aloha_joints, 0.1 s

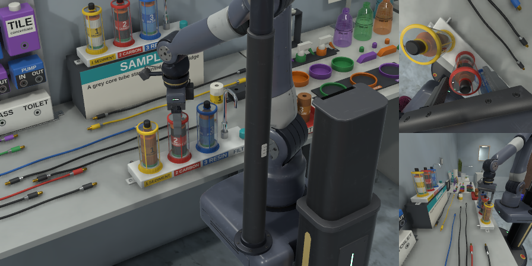R joints -24 11 112 0 57 145, 338 125 944, 0 -1 -100, 86 -51 0, 74. Torso joints 461. Base. Camera -965 821 1949, 70 -41 -58, -52 -86 -2
[-0.424, 0.196, 1.960, -0.004, 0.990, 2.533, 0.68, 0.461, 0.000, 0.000, 0.000]

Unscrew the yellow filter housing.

[-0.426, 0.167, 1.935, -0.004, 1.044, 2.537, 0.68, 0.461, 0.000, 0.000, 0.000]
